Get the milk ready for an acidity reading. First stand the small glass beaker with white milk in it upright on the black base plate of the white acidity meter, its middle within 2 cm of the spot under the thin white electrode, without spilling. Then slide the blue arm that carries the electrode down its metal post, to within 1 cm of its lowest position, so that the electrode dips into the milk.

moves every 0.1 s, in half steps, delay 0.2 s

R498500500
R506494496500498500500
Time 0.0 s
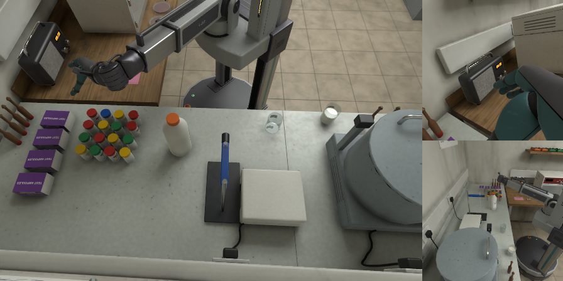C562 R373668403420559488477489597093t515490622i521603619m504605623r487605619l472601598e433648404

R517486491502492500500
R533476481502486498500
R548466472502480498500
R563460463504474498500t500501500i500499500m500499500r500499500
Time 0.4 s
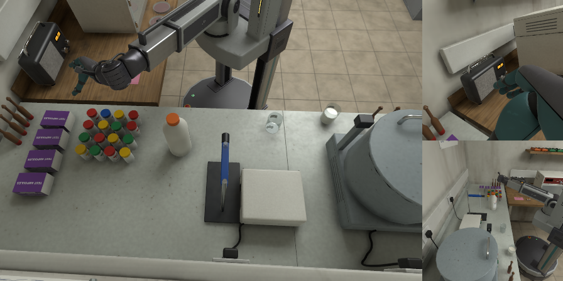C562 R377665401421560485472488595093t515490622i521603619m504605623r487605619l472602598e438645404

R573454458506470498500t501500500i500499500r500499500
R579452456504470498500t500503500l500499500
R581454456504468500500t500501500i500501500l500499500
R583460457504466500500t500502500i500500501m500499500
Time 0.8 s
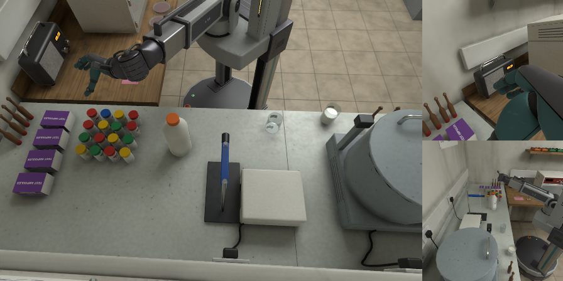C562 R393655391427562471453486587093t515491622i521602619m504604623r487604620l472601599e453637405

R585464457506466498500t499500500i500501500l500501500
R587468459506466498500t500502500i500499500r500499500l500500501
R589474461504466498500t500500499i499500500r500499500l500501500
R589480463504466498500t500502500i500499500r500499500l500499501
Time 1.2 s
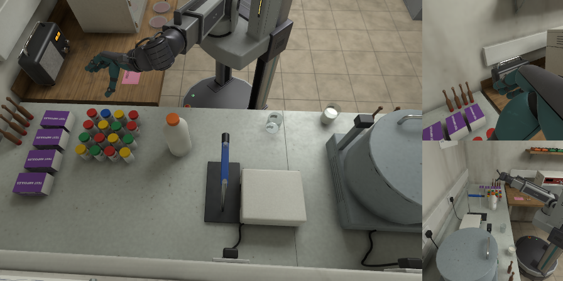C562 R412647381437564457433483572093t515493622i521603619m504604623r487604620l472601599e470630407

R591486463506466496500t500499500i500501500l500501500
R594490467506466498500t500500501r500499500l500499501
R596494468504466498500r500500499
R596498470504466496500i500497501m500498500r500499500l500498501
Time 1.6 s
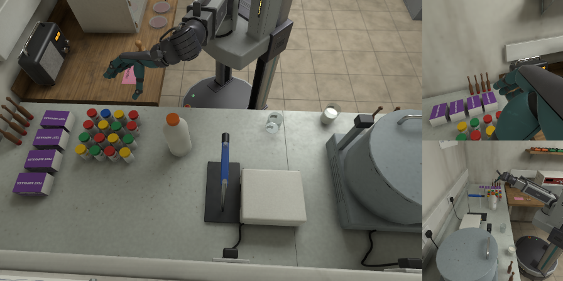C562 R434644373450567445417481553093t515493622i521603619m504603623r488603620l472601599e485627411

R598502472506464496500t500506501
R598506474506466498500t500500499i500499500
R597510478504466498500t500501500i500499500m500499500r500499500
R597514480504466496500t500507501i500496501m500497500
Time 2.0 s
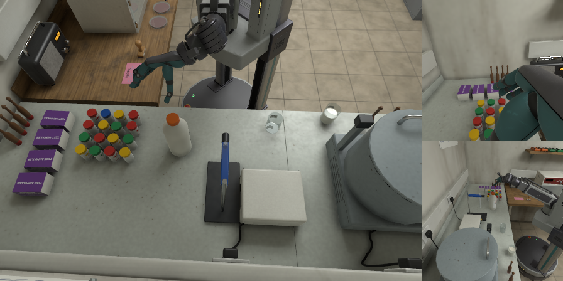C562 R456644366466570438406481530090t515496623i521601620m504602623r488602619l472599600e499626415

R599518484506466496500t500499500i500501500m500499500l500502499
R597520486506468496500t500498499i500500501l500499500
R597522488504468496500t500501500i500501500m500499500r500499500l500499501
R598524490504468498500t500499499i500501500m500499500l500501500
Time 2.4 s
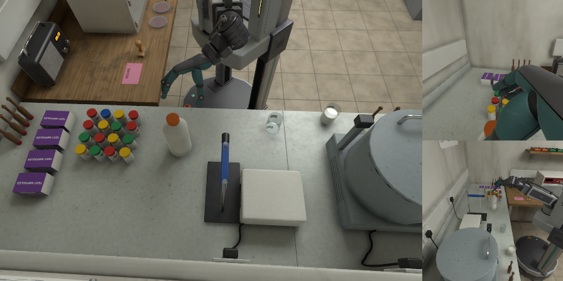C562 R478648362483573434402482506089t515497623i521601620m504600623r488601619l472600599e511628419

R598526492506468498500t500501500i500499500l500499500
R600528494506468496500t500498499l500499501
R596530496506470496500t500499500i500501500l500501499
R596530498504470496500i500500501l500501500
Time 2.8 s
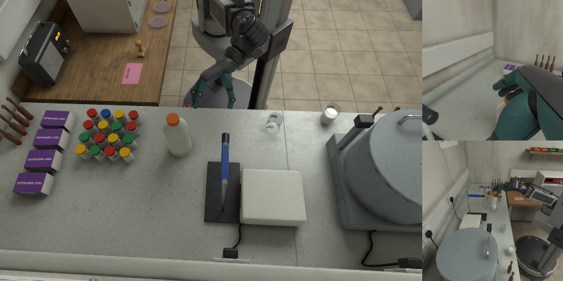C562 R501653361499576435403484482087t515497622i521599620m504599623r488600619l472598600e522631423

R596532498504470496500r500499500l500499501
R596532498506472498500t500501500i500501500
R596534500506472498500t500507500i500499500m500498500l500498501
R595534505504472496500t500501500m500499500
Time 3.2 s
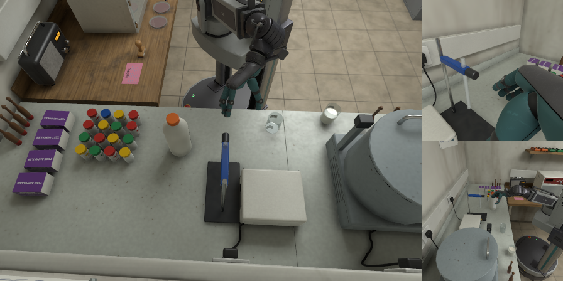C562 R523660360514578439409486462088t515496622i521600620m504599623r488599619l472598600e532635426

R593536509504472496500t500503500i500497501m500498500
R595536513506470496500t500497500m500499500
R593536515506472498500t500498500i500502500l500501499
R594538519506472498500i500502500r500499500l500499500
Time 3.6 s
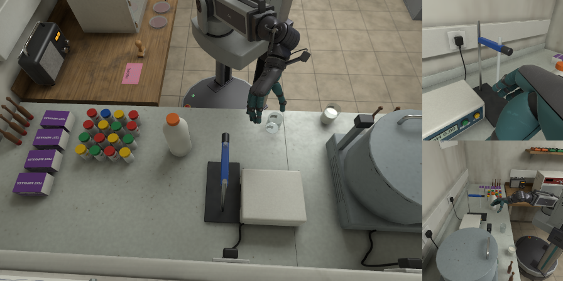C562 R545667362527579445418489443083t515499622i521598621m504598623r488599619l472597601e541640429

R592538523506472496500i501500500
R590538527506472496500i500498501
R591538529504474498500i500501500l500502500
R589538533504474498500t500501500i500498501l500503499
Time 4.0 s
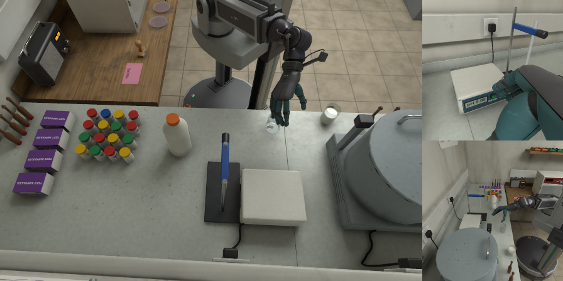C562 R566676368539581455431492428085t515498622i521598621m504597623r488598620l472596601e550645433

R587538539506472496500t500505500m500498500l500500501
R584538546506472496500t500501500i500499500m500499500l500501499
R582538548506474498500t500499500i500499500l500498501
R576536546506474498500m500501500
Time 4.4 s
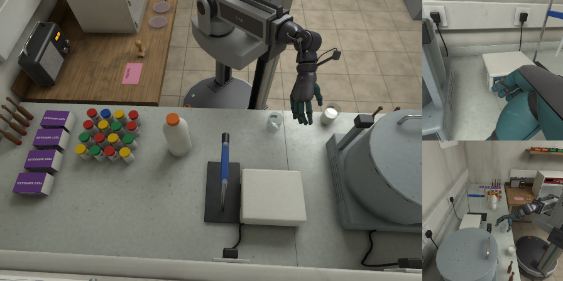C562 R586684376547581466447495415081t515500622i521597621m504596623r488598620l472598601e559651438

R568534543504476498500
R557528538504480498500
R547524532504484498500i500501500
R534516523504488498500
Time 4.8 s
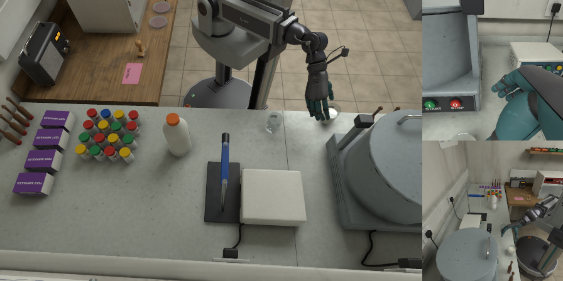C562 R602691386553581477462498408083t515498622i521596621m504597623r488598620l472596601e566656442

R523510516502490498500
R511506509
R502502504
hold
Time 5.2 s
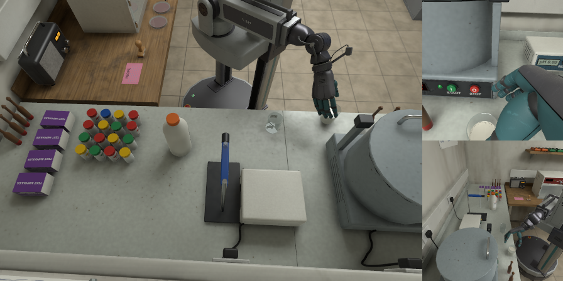C562 R608694390555581481468500405084t515498622i521597621m504597623r488598620l472596601e568658444

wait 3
R496498500
R494498500
hold
hold
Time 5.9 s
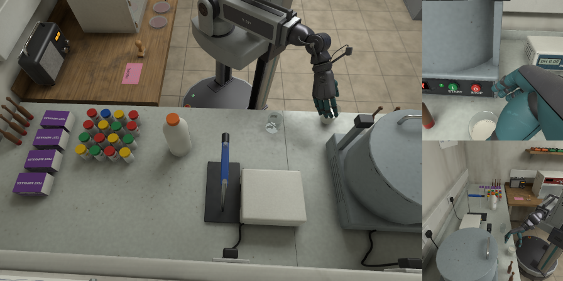C562 R608694390555581481468500405084t515498622i521597621m504597623r488598620l472596601e568658444

Rt500499500m500499500l500501500
R500510502t500501500i500499500r500499500l500499500
R502524504t500507500i500496501m500498500r500497500l500497501
R506538506t500502500i500498501m500498500l500499501
R508544505t500503499m500496500r500496500
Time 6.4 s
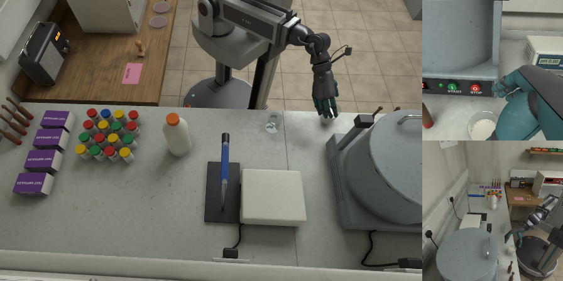C562 R608696390555581481468500405083t515499622i521596621m504596623r488597620l472596601e568660445

R508544503502500500500t500499500m500499500l500498501
R506538502t500506500i500497500m500498500r500496500l500496502
R506528500t499500500i500499500r500499500l501500500
R504520500t500501500m500499500r500499500l500499500
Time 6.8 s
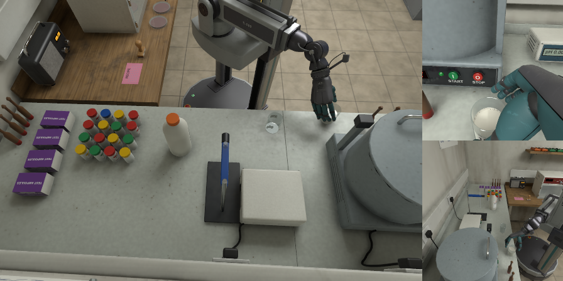C562 R610705391555581482468500405077t515502622i521594622m504594623r488593620l472594602e570667445

R500508500t500500499i500498501m500498500l500499501
Rt500501500m500498500
hold
Rt500501500i500492500m500497500r500497500l500501500
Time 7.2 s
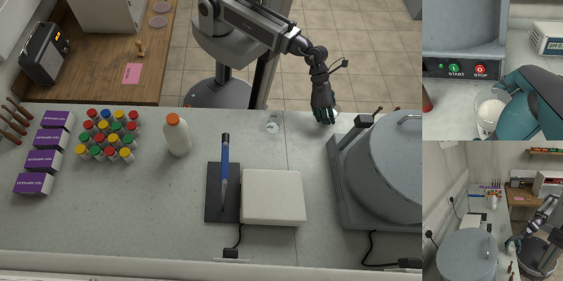C562 R612709391555581482468501405073t515504622i521592622m504592623r488592619l472592603e571669445

Rt500505500i500489500m500494500r500493500l500498501
Rt500508500i500488500m500491500r500491500l500495502
Rt500510500i500495500m500490500r500490500l500492503
Rt500509500i500496500m500495500r500495500l500491503
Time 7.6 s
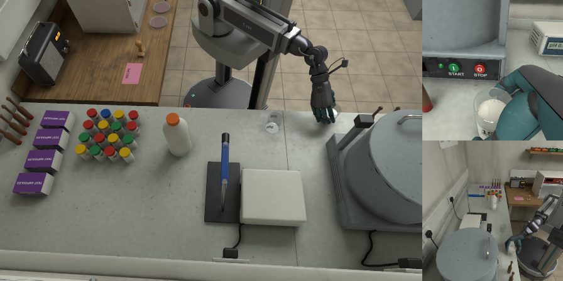C562 R611709391555581482468501405062t515507622i521582623m504587623r488587620l472591604e571669445

Rm500495500r500495500l500495501
Rt500501500i500495500m500499500r500494500l501495501
Rt501509498i500490499m500496499l501494501
R498500500t501518497i499487499m500495499
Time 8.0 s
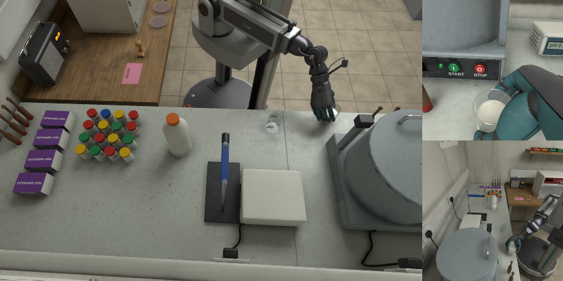C562 R611709391555581482468501405050t515514622i521579623m504580623r488579620l472582606e571669445

Rt501519496i499489499
R496492500t501523495i499485498m500491499r500497500l500497500
R494480500i500484498r500494500l500495500
R494468500t501521495i500485498r500496499
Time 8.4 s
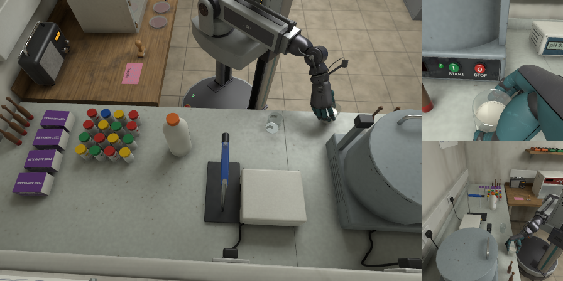C562 R611709391555581482468501405048t515515622i521576623m504578623r488575620l473576607e571669445

R492460503t501519496i500488499m500493499
R492460503t501515497i500491499m500495499
R494468500t500511498i500493499m500496499r500499500
R496480500t500508498i500494499m500497499r500501500
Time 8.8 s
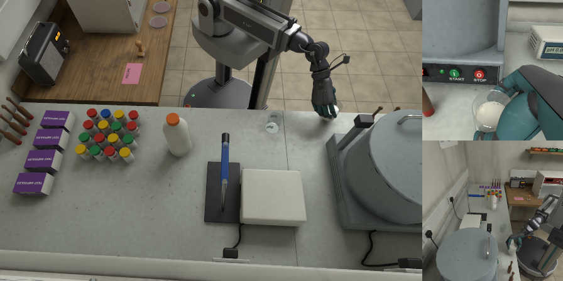C562 R611702392555581482468501405047t515514622i521575623m504577623r488573619l473572607e570663445

Rt500506499i500495500
Rt500505499m500497500
Rt500506499
Rt500506499
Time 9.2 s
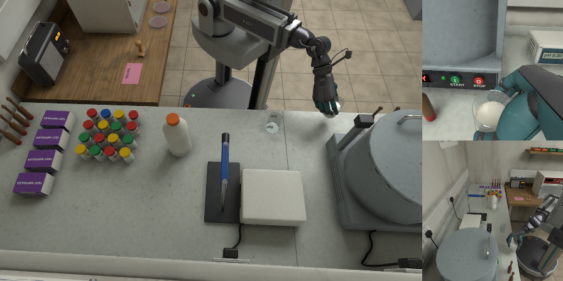C562 R610699392555581482468501405049t515513623i521576623m504578623r488574619l473572607e570661445

R492496495500502500500t500504499i499496500m500498500
R481494485500506500500t500503499
R468492476500510500500t500502499
R457490465500514500500
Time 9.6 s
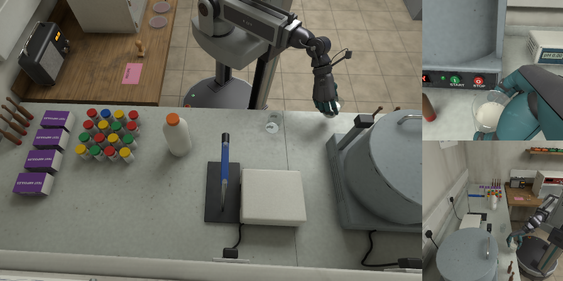C562 R609699391555581481467501406049t515513623i521576623m504578624r488574619l473571607e569661444

R446486454500520500500t500502499
R435486445498524500500
R423486442498526500500
R413486439500530500500t501504499
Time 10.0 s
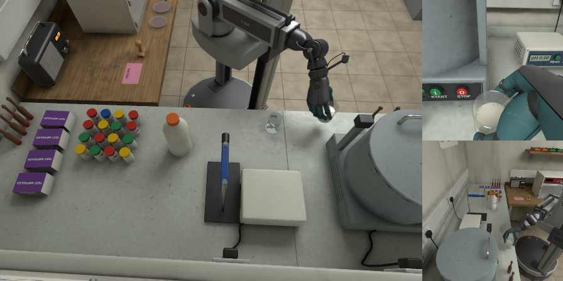C562 R600697382552581475456501410050t514512622i521576623m504577624r488574619l473571607e565659438

R409488439500532500500t501505499
R407492443500532500500t501506499i500495499m500498499
R403494445500532500500t501505499
R402496450498532502500t500504499i500496499
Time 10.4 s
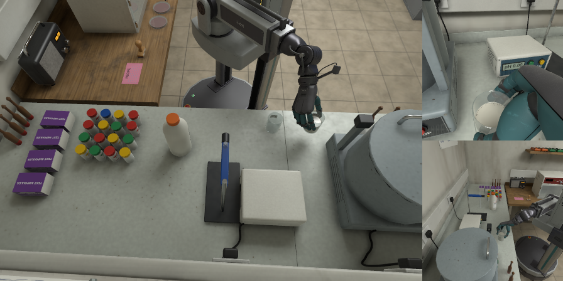C562 R582695369546581464438501422049t515512622i521576623m504577624r488574619l473571607e557658429

R400500454498532502500t500505499i500495500
R398502458500532500500t500510498i500493499m500497499r500499500
R397502462500532500500t501515497i500491499m500495499
R395504466500532500500t501512497i500492499m500496499
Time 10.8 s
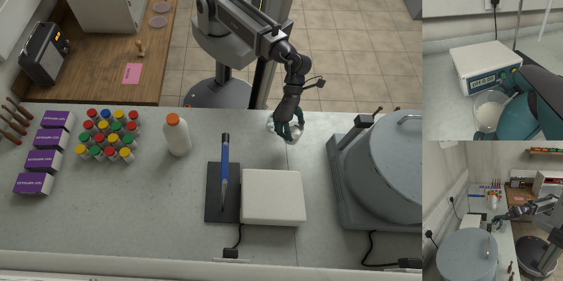C562 R560695358536581454422500438049t515513623i521576623m504578623r488574619l473571607e548658421

R393506470498532502500t501511498
R394508474498532502500
R392510476500532500500
R390512481500532500500
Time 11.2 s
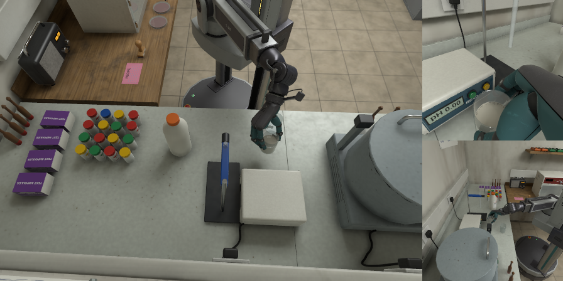C562 R538696351525581447410500457048t515514622i521575623m504578623r488574619l473571607e538659414

R393514486500532502500
R395514488500530502500t500510498i500493500
R410512475500526500500
R434510453500520500500t500509498
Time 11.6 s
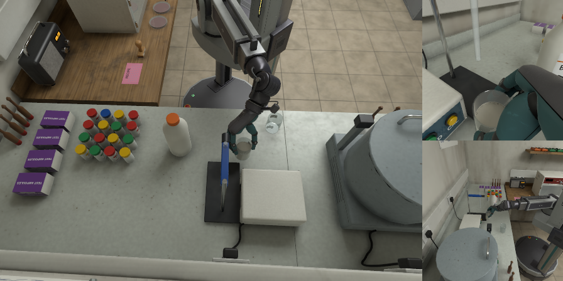C562 R515699347512581443402500479048t515514622i521575623m504578623r488574619l473571607e527662407

R459510439500512500500t500508499m500497500
R479506437t500505499i500494499
R490504445t500504499i500495500m500498500
R494504454t501503499i500496500
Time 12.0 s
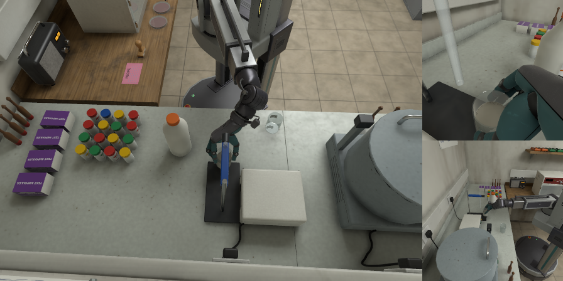C562 R502701337506581442400500491049t514513623i521576623m504578623r488574619l473571607e522663394

R496508468
R496510478t500502499
R497514488i500496499
R498518494t500502499
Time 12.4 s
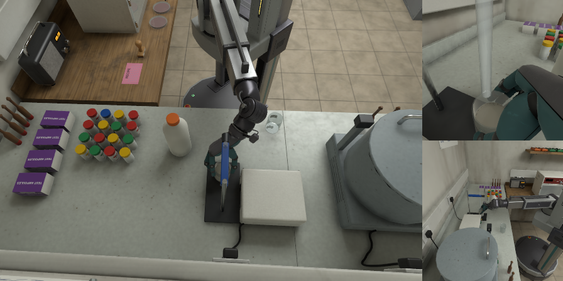C562 R502703328505581442400500491050t515512623i521576623m504578623r488574619l473571607e521665386

R498514498t501504499
Rt501509499i500495500m500497500
R498502500t500517497i500491499m500496499r500498500
Rt501524494i500485498m501493498r500497500
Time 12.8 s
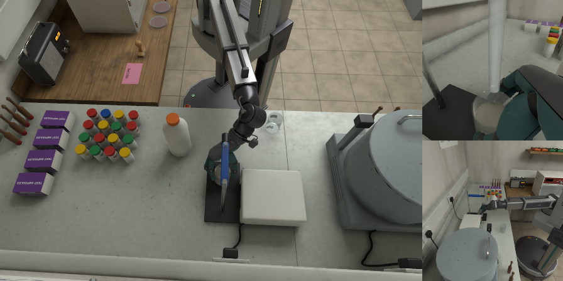C562 R501706326505581442400500491049t516512622i521576623m504577623r488574619l473571607e521667386

Rt500520495i500487498
Rt500510499i500494500m500497500r500499500
Rt500499500i500501500m499500500r500501500
Rm499501500l500501500
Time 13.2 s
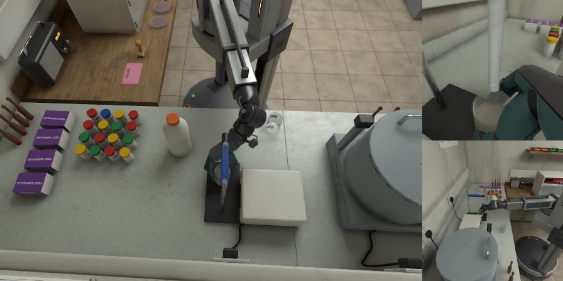C562 R502706326506581442400500491047t516514622i522575623m504577623r487573620l473571607e521667386

Rt499499500i499501500m500501500r500502500
Rt499499500m500501500l500502500
Rt499499500i500501500m500502500r500502500l500502500
Rt500495499i500505500m500505500r500505500l500504500
